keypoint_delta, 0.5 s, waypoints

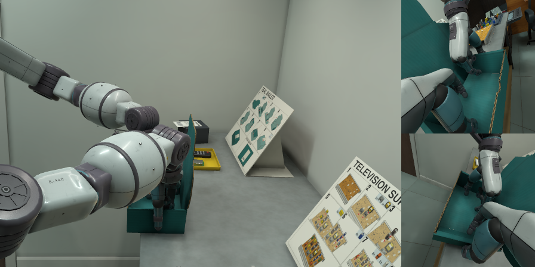R -62 586 1002, -5 97 -24, 16 24 96, 16, tips 19 34 153, 22 86 154, 9 55 85. L -79 596 1146, -1 100 -2, -76 1 65, 37, tips 21 -19 153, 21 -98 154, 9 -54 91. Base. Camera 1439, 3 31 95, 100 -8 0

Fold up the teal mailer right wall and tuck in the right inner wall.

R501501497502504513497497485t503531489i505469490m500500497 L499520498491498507498502501t500501500i501500500m500500500 B500500500
